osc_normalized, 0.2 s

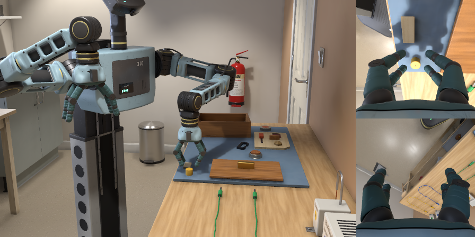R 364 -406 1134, 0 0 -100, 36 93 0, 112, tips 19 -66 131, 19 66 131, -19 66 131, -19 -66 131. L 384 9 875, 0 0 -100, 86 50 0, 37, tips 19 27 131, 19 -27 131, -19 -27 131, -19 27 131. Base. Camera 1220 -1093 1393, -61 75 -25, 78 63 -1

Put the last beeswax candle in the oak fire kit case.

[0.000, 0.000, 0.000, 0.000, 0.000, 0.000, -1.00, 0.000, 0.000, 0.000, 0.000, 0.000, 0.000, 0.000, 0.000, 0.000, 0.000, 0.000, 0.000, 0.014, -0.011, -0.065, 0.000, 0.000, 0.000, 0.34, 0.000, 0.000, 0.000, 0.000, 0.000, 0.000, 0.000, 0.000, 0.000, 0.000, 0.000, 0.000, 0.000, 0.000, 0.000]
